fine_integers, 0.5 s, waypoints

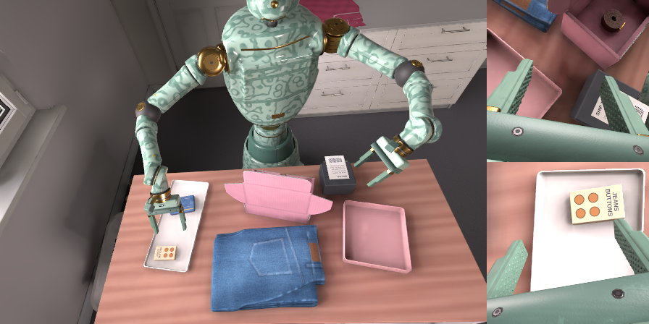R 560 -518 104, 56 -5 -83, -11 -99 -2, 92. L 593 167 236, 6 -67 -74, -100 -9 0, 71. Base. Camera 1026 -255 1038, -59 5 -81, 20 97 -9
55976,-51763,10411,29828,-1716,9158,9204,59297,16723,23569,18847,-17153,7223,7102,0,0,0

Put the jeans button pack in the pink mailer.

59198,-56149,8372,29308,-3152,9168,9204,59294,16716,23567,18842,-17150,7212,7101,-4,-12,-2
